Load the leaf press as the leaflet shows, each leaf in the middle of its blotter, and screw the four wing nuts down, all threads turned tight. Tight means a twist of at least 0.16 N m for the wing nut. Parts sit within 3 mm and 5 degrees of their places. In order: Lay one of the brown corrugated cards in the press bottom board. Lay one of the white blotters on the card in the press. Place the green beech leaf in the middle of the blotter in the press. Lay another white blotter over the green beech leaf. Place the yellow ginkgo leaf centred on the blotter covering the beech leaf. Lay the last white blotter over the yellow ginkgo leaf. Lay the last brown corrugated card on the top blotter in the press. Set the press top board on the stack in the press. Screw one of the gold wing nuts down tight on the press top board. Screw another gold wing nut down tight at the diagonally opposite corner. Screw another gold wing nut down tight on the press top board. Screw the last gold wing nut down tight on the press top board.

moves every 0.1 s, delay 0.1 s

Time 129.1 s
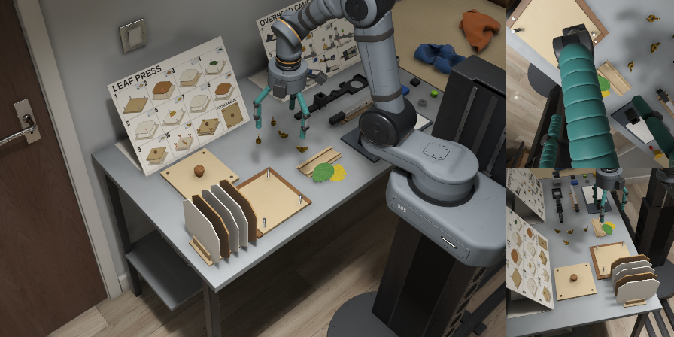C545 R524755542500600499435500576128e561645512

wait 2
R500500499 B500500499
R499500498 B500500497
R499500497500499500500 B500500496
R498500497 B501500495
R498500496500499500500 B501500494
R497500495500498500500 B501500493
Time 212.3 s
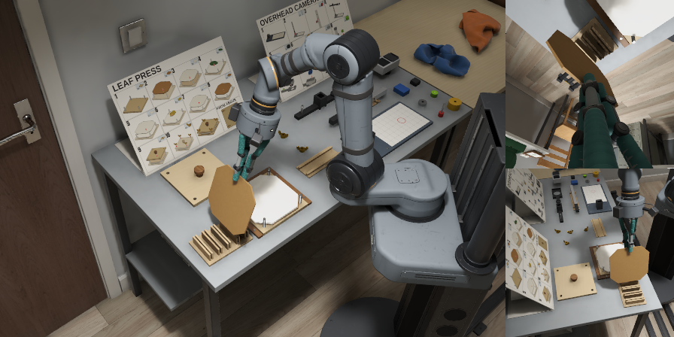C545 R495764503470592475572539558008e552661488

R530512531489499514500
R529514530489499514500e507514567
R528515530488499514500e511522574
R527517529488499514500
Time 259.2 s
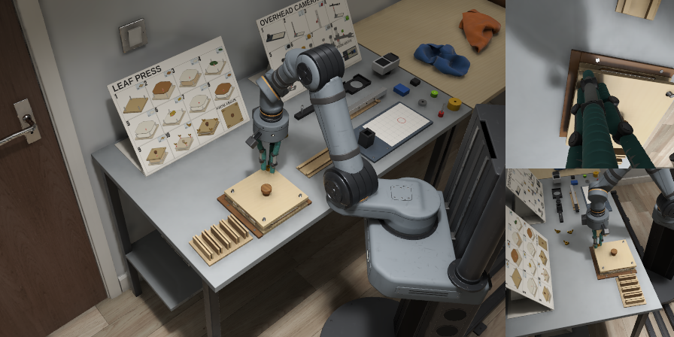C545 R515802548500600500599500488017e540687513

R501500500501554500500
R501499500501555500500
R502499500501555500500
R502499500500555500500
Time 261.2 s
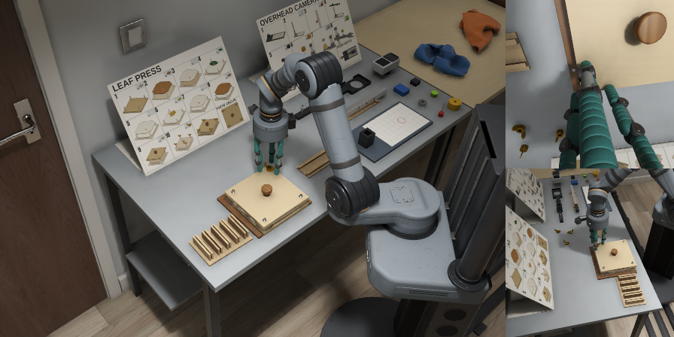C545 R515802548501600500487500401044e539690510

R500500500500445500500
R500500500500445500500
R500500500499445500500
R500500500499446500500
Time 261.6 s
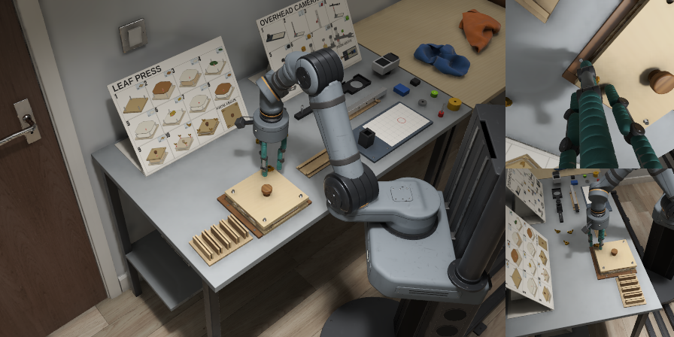C545 R515802548500600501563500422044e540688511

R500501500500446500500
R500500500500445500500
R500500500500445499500e499500501
R500500501500445499500
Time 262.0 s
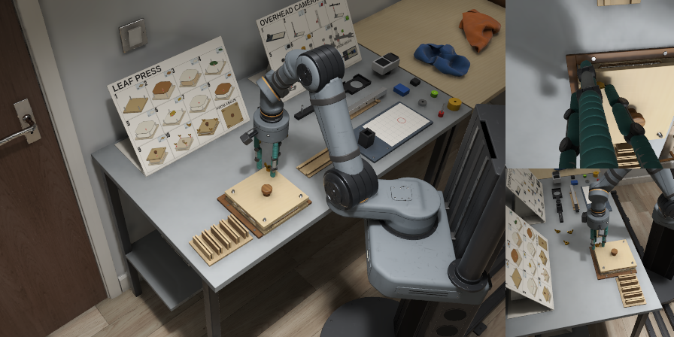C545 R515802549500600500600500502044e540687513

R500500499500445500500
R500500500499446500500
R500500500499446499500
R500500500500445499500
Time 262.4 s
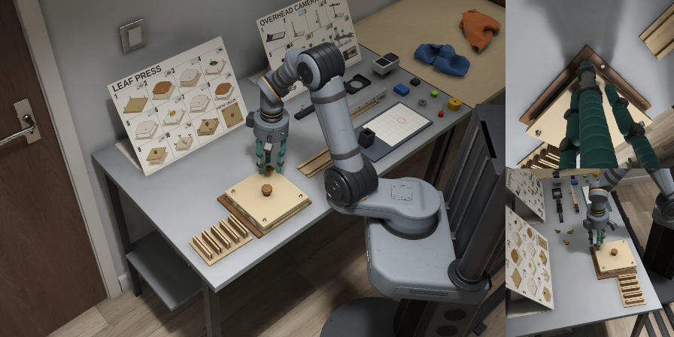C545 R515802548500600500574500567044e540687514

R500500500500445500500
R500500500500446500500
R500500501500445500500
R500500500499445499500
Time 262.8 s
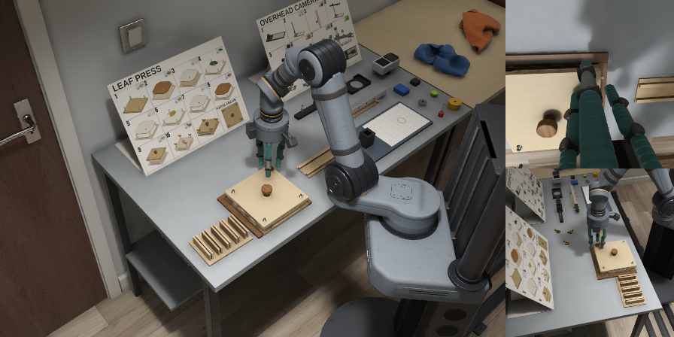C545 R515802548500600501502499600044e541686515

R500500500499445499500
R500500500500445500500
R500500500500446500500
R500500500500446500500
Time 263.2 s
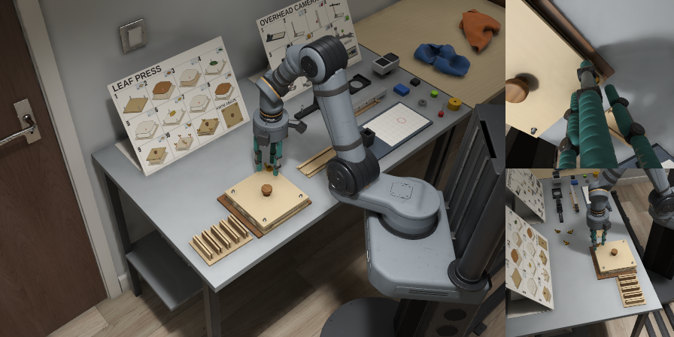C545 R515802548500600500422500562044e542684518

R500501500500448499465
R500500500500462500500
R500500500500479500500
R500500500500491500500
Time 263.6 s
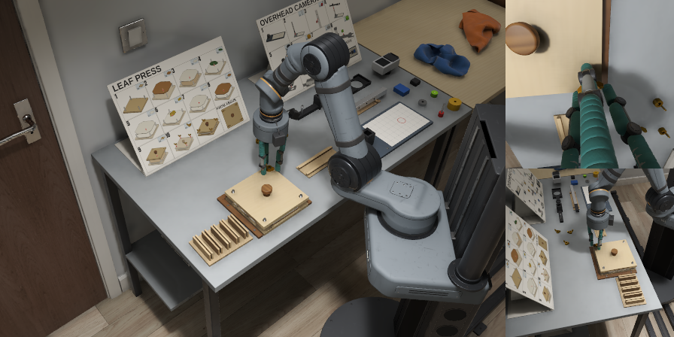C545 R515802548500600501401500513033e543684519

hold
hold
hold
R500500500500523500500
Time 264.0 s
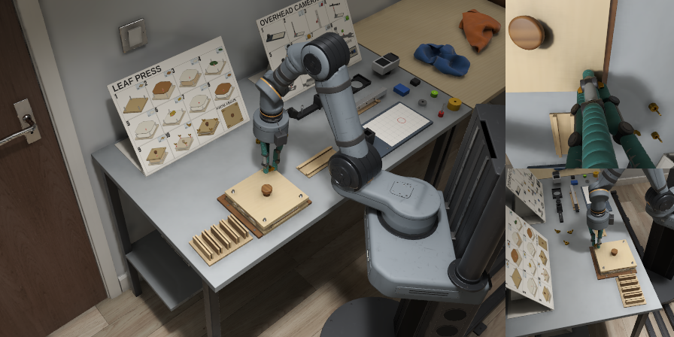C545 R515802548500600500400500508018e543684520

R500500500500546500500
R500500500500555500500
R500500500500555500500
R500500500500555500500
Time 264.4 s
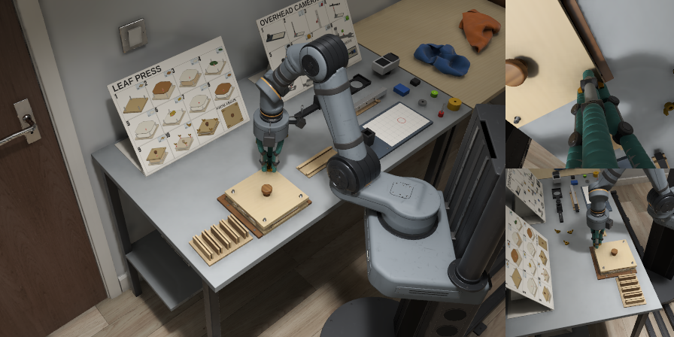C545 R515802548500600500432500573017e542685518

R500500500500555500500
R500500500500555500500
R500500500501555500500
R500500500501555500500
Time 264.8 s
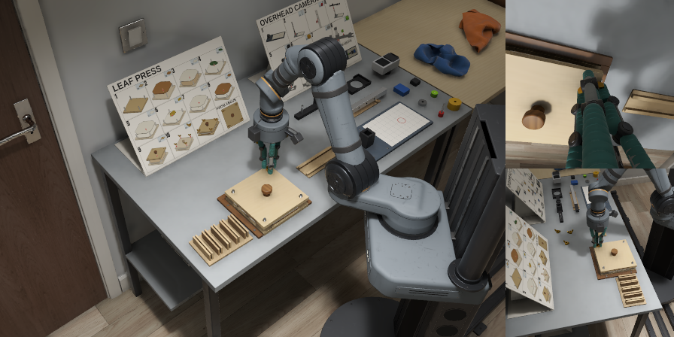C545 R515802548500600500507500600017e541685516

R500500500500556501500
R500500500500556501500
R500500500500555500500
R499499500500555500500
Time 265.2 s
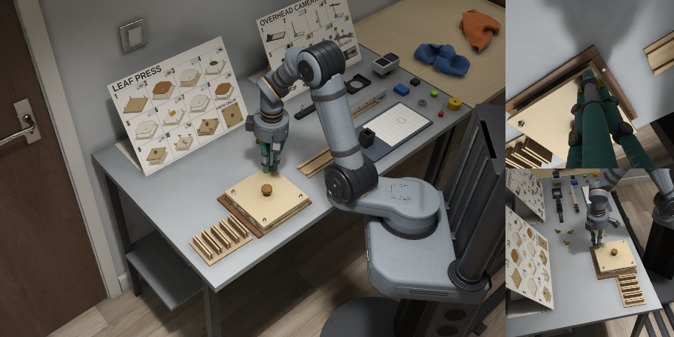C545 R515802548500600500571500570017e541686515

R500499500501555500500
R500499500501555500500
R500499500500556501500
R500499500500556501500
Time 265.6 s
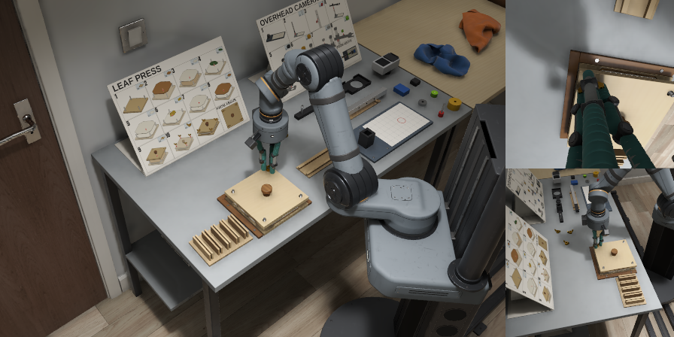C545 R515802548501600500600499496017e540687513

R500499501501555501500
R500499501501555501500
R500499501501555501500
R500499501501556501500
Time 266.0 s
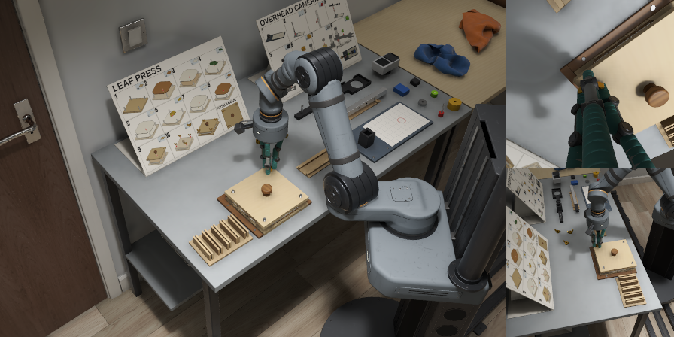C545 R515802548500600499565499424017e539688512

R501499501501555500500
R501499501501555500500
R501499501501553500500
R501499501501540500500
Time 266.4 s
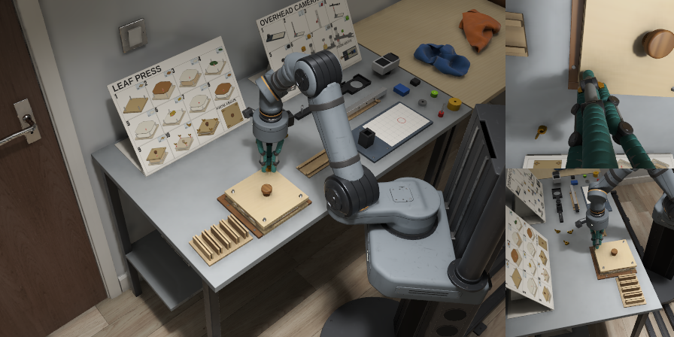C545 R515802548500600499481499402017e539690511

R501499501501524500500
R501499501501512500500
hold
hold
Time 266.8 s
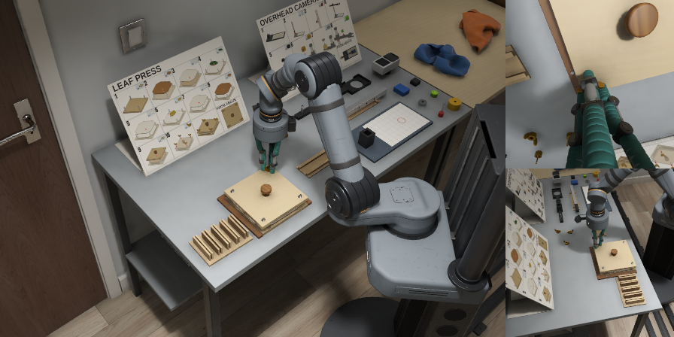C545 R515802548500600499461499408017e539690510

R501499501501502500514
hold
hold
hold
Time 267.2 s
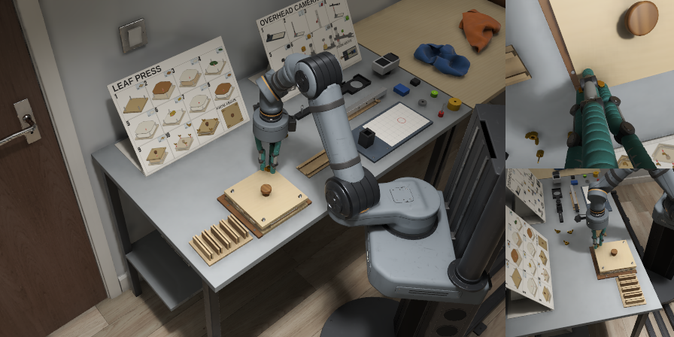C545 R515802549500600500460500408025e539690510

hold
hold
R500499500
R500489500
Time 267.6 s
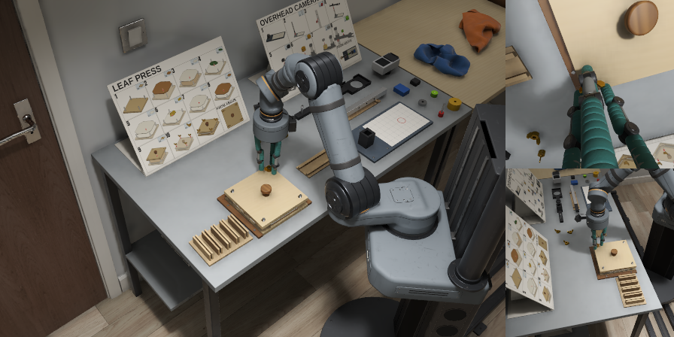C545 R515802549500600500460500408031e539690510

R499480503500501500500
R497479518500506500500
R493485534500511500500
R490491547500514500500
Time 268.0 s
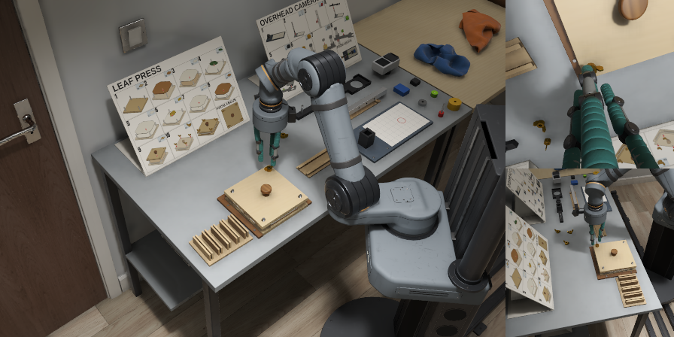C545 R513794556500600500452500412031e540689512

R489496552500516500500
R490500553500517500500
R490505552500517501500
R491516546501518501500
